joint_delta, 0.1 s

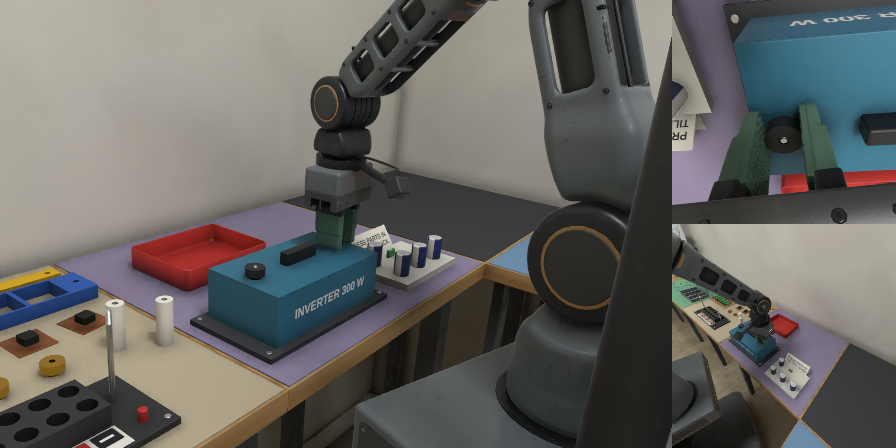R joints -6 13 120 0 46 164, 434 37 90, 1 -1 -100, -38 93 -1, 25. Torso joints 421. Base. Camera -208 537 378, 75 -58 -32, -59 -80 7

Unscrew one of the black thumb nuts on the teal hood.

R501500500501500328489 B500500500
